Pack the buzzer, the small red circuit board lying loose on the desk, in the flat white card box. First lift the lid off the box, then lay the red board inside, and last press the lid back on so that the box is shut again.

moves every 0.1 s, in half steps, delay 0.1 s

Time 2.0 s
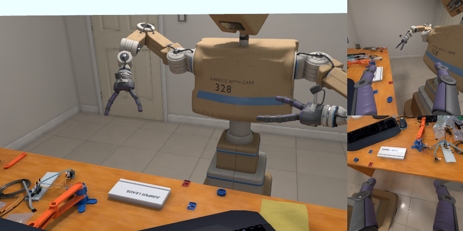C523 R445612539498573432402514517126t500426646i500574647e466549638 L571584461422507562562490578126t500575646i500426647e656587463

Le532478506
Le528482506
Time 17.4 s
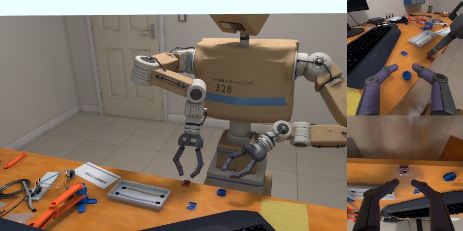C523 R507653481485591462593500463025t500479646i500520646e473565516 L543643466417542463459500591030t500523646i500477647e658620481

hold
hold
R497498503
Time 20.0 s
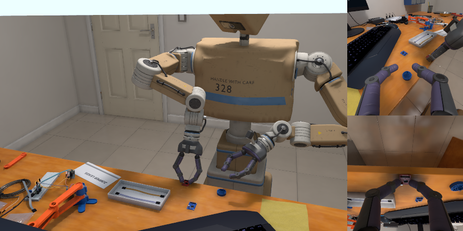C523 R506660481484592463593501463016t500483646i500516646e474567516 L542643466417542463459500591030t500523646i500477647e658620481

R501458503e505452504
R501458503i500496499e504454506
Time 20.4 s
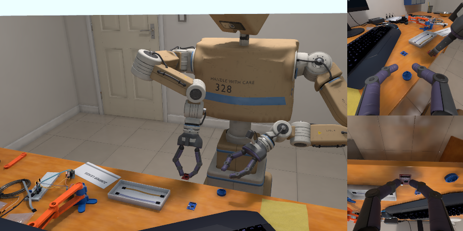C523 R506653481485592463593500463017t500483646i500517646e475558516 L542643466417542463459500591030t500523646i500477647e658620481

hold
hold
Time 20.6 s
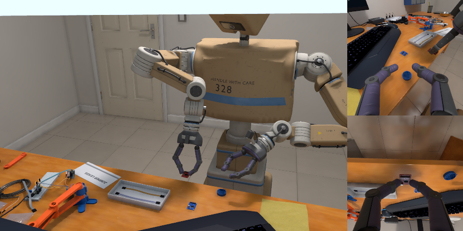C523 R506651481485592463593501463017t500483646i500517646e475557517 L542643466417542463459500591030t500523646i500477647e658620480

R484494497500484500500
R467490491500468500500
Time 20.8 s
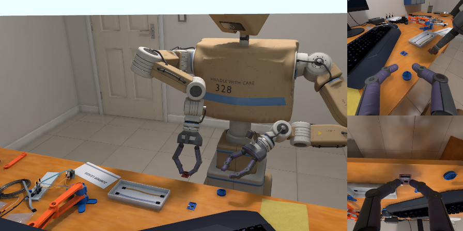C523 R506651481485592463593501463017t500483646i500517646e475557517 L542643466417542463459500591030t500523646i500477647e658620480

R457490489498462499500
R457492489498462499500i500494498
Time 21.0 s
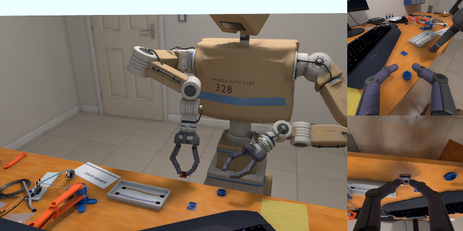C523 R503650480489592462596501473017t500483646i500517646e469557520 L543643466417542463459500591030t500523646i500477647e658620480

R459494488501462498500t500504499i500493498
R459494488500462500500t500503499i500494498
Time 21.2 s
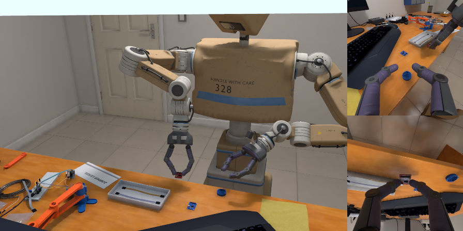C523 R499650479494592460599500486017t500483646i500517646e461558525 L542643466417542463459500591030t500523646i500477647e658620480

R459494488500462500500t500504499i500493498
R459494488500460500500i500493497
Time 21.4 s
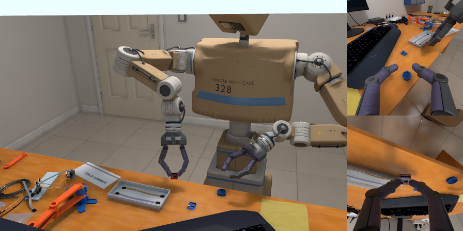C523 R495649477500592460600500500017t500483646i500516646e455559530 L542643466417542463459500591030t500523646i500477647e658620480

R459496488500460500500t500505498i500492497e467504538
R459498488500462500500t500506498i500491497e474500532
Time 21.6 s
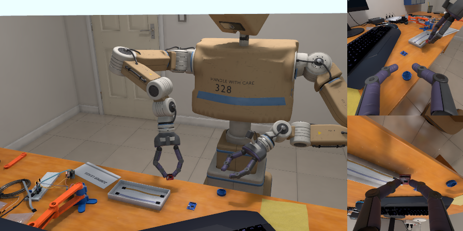C523 R490649476506592461599500515017t500483646i500516646e450559535 L542643466417542463459500591030t500523646i500477647e658620480

R458496485498462499500
R458498485498462499500
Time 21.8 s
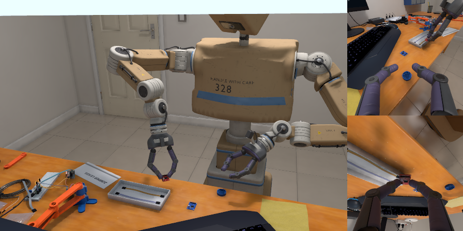C523 R486649474511592462596500528016t500483646i500516646e447559539 L542643466417542463459500591030t500523646i500477647e658620481

R460500486500462500500i500492497
R460500486500462500500i500491497
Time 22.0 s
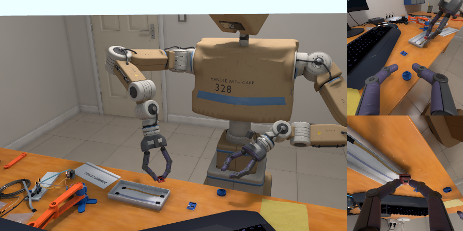C523 R481649473517592464591500541016t500483646i500516646e446560541 L542643466417542463459500591030t500523646i500477647e658620481

R459502488499462502500
R459502488499462502500
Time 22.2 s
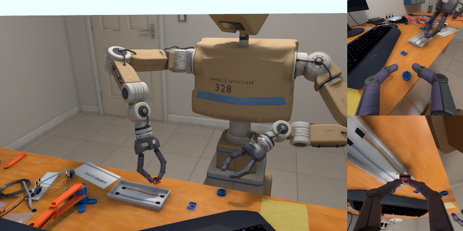C523 R478649471520592466586500550016t500483646i500516646e445560542 L542643466417542463459500591030t500523646i500477647e658620481

R462504487500462500500
R463504485500462500500
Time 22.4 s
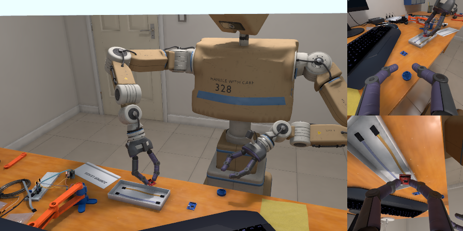C523 R473650470526592470576500565016t500483646i500516646e446561541 L542643466417542463459500591030t500523646i500477647e658620481

R462508487499462502500
R466510489497466501500e523524464
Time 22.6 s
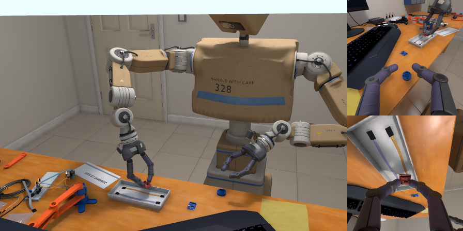C523 R470651468529592473569499573016t500483646i500516646e447562538 L542643466417542463459500591030t500523646i500477647e658620481

R479506493498478499500e519524473 Le499498497
R494500499500492500500
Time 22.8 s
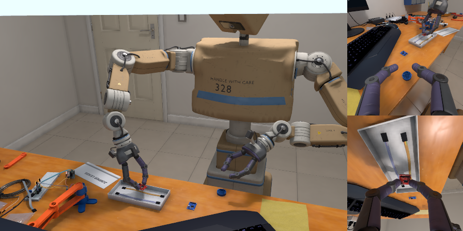C523 R466652467533592477558500582016t500483646i500516646e450564535 L542643466417542463459500591030t500523646i500477647e658619481

Rt500504499i500494498
Rt500503500i500496499
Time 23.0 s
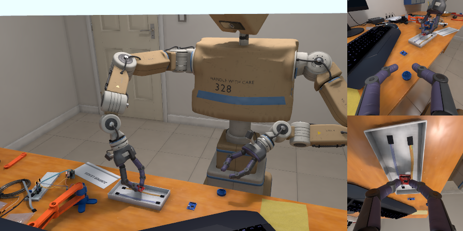C523 R464653466535591479552499585016t500483646i500516646e451565534 L542644467418543463459500591030t500523646i500477647e658620481

Rt500503499
hold
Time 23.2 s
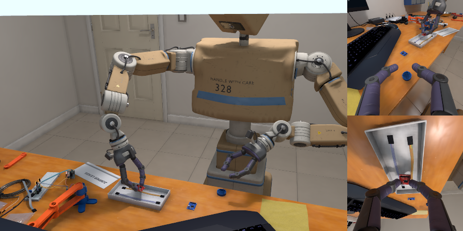C523 R464652466534592479553500585017t500482646i500516646e451565534 L542643466417542463459500591030t500523646i500477647e658620481

R504498502
hold
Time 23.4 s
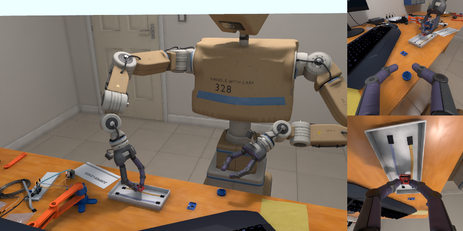C523 R464652466534592479553500585017t500482646i500516646e451565534 L542643466417542463459500591030t500523646i500477647e658620481

R504496502
hold
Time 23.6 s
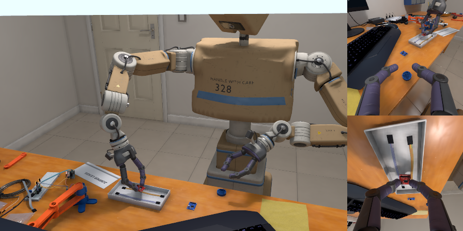C523 R464653466534592479553500585017t500482646i500516646e451565534 L542643466417542463459500591030t500523646i500477647e658620481

hold
hold
R501514503
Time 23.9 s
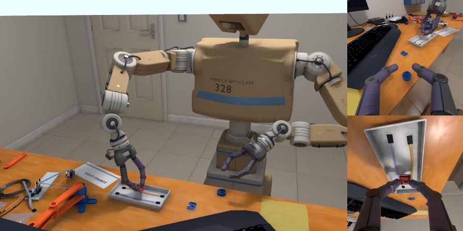C523 R464652466534592479553500585017t500482646i500516646e451564534 L542643466417542463459500591030t500523646i500477647e658620481

R499532502
R499534502
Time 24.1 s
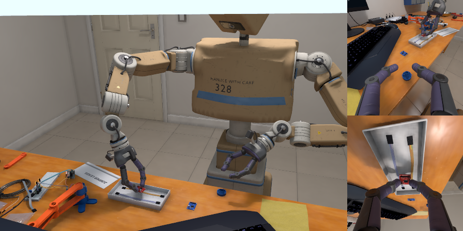C523 R464655466534592479553500585017t500482646i500516646e451565533 L542643466417542463459500591030t500523646i500477647e658620481

R501526503
R501512503
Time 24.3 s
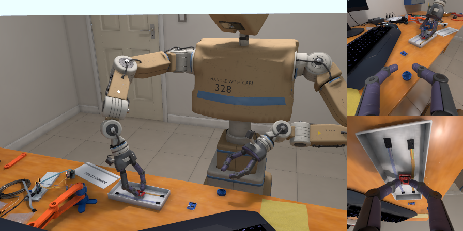C523 R464659466534592479553500585017t500482646i500516646e451568532 L542643466417542463459500591030t500523646i500477647e658620481

hold
hold
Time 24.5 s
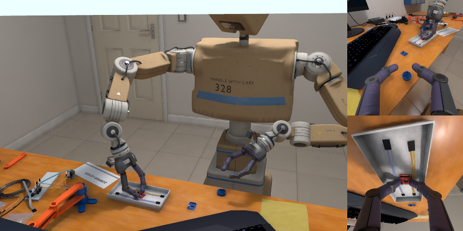C523 R464660466534592479553500585017t500482646i500516646e451569532 L542643466417542463459500591030t500523646i500477647e658620481

R502494501i500496499
R502490501t500498500i500502500
R503482503t500488500i500512500
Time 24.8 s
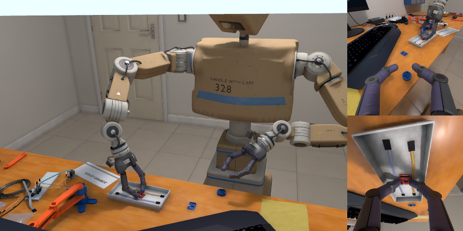C523 R464660466534592479553500585017t500482646i500516646e451569532 L542643466417542463459500591030t500523646i500477647e658620481

R503472503t500482500i500519500
R501460503t500484500i500518500
